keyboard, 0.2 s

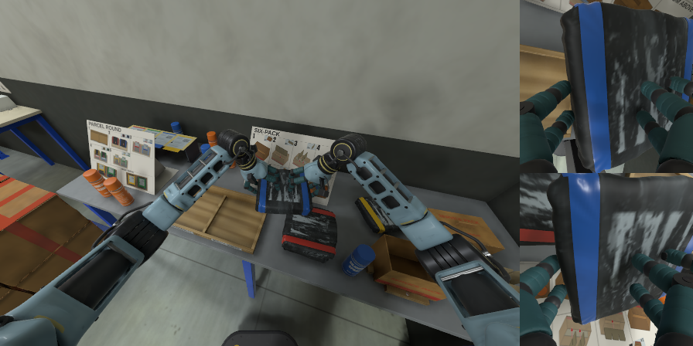R 140 461 405, -39 90 20, -92 -40 -1, 70, tips 18 -52 130, 19 34 131, -19 34 131, -19 -53 130. L 23 462 415, 42 90 15, 91 -40 -14, 70, tips 19 43 131, 19 -43 131, -19 -44 131, -19 43 131. Base. Head 0 44. Camera 1531, 0 70 72, 100 0 0

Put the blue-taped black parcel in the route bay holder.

R> a1 x15 L> a1 x15 middle 0 1 0 B -7 40 1.1
